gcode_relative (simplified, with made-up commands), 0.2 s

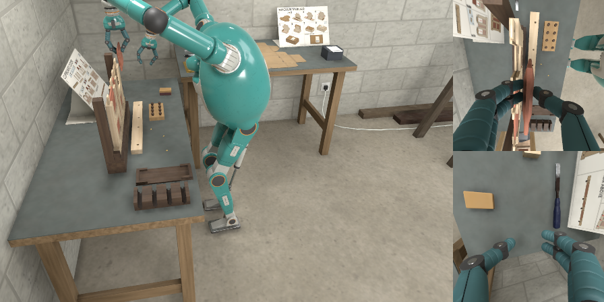R 387 -410 944, 27 -2 -96, 96 0 27, 42, tips 0 -30 145, 12 29 147, -12 29 147. L 491 44 1176, -2 1 -100, -100 2 2, 10, tips 0 13 145, 12 -13 147, -12 -13 147. Base. Camera 349 1659 1703, -18 -80 -57, -98 21 1

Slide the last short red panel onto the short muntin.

T1 G91 G1 X0.0 Y0.0 Z0.0 A0.0 B0.0 C0.0 S42.5
T2 G91 G1 X-1.2 Y-24.5 Z3.9 A0.0 B0.0 C0.0 S0.0
